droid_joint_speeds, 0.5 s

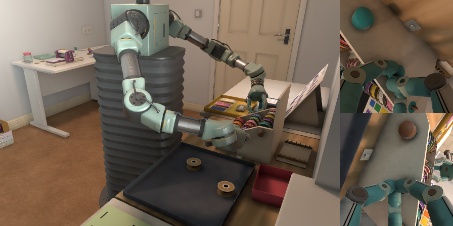R joints 30 46 -39 73 136 -74 -66, 516 -241 91, 21 84 -51, 12 49 86, 0, tips 0 -9 147, 7 1 145, -7 1 145. L joints 57 29 -75 70 122 -53 -83, 581 39 98, 13 -76 -64, 46 62 -64, 7, tips 0 -6 132, 16 3 143, -13 0 143. Torso joints 411. Base. Camera 540 -1203 594, -28 88 -39, 95 31 1

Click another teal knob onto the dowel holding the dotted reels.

[0.02, -0.01, -0.01, 0.00, -0.03, 0.01, 0.03, 1.00, 0.000, -0.002, 0.001, 0.002, 0.001, 0.001, -0.002, 0.002, 0.000, 0.00, -0.01, 0.01, -0.01, -0.01, 0.01, 0.01, 0.92, 0.000, 0.059, 0.038, 0.079, -0.042, 0.073, -0.077, -0.040, 0.073, 0.000, 0.000, 0.000, -0.002]
